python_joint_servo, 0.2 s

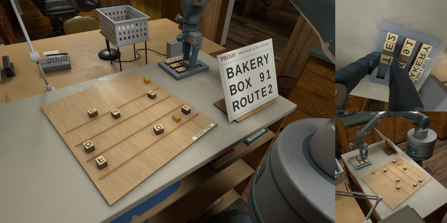R joints 19 57 68 0 55 83, 689 -227 59, 0 0 -100, 98 -21 0, 26. Torso joints 222. Base. Camera 140 489 514, 51 -55 -66, -72 -70 3
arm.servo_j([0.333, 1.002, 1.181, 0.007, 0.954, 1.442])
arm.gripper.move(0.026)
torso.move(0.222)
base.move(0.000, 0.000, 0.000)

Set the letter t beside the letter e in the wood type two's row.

arm.servo_j([0.332, 1.002, 1.180, 0.007, 0.955, 1.443])
arm.gripper.move(0.017)
